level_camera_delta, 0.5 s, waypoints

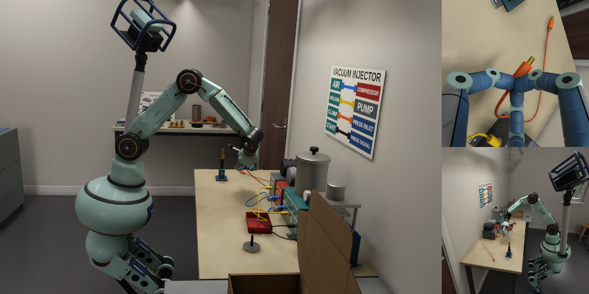R 138 521 1616, -4 74 67, 83 -35 43, 1, tips 0 -9 133, 5 3 130, -8 7 133. Base. Camera 1439, 1 25 97, 100 -4 0

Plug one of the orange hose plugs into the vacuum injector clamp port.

R494461387500543500499t500514490i486492488m518488483 B500500500
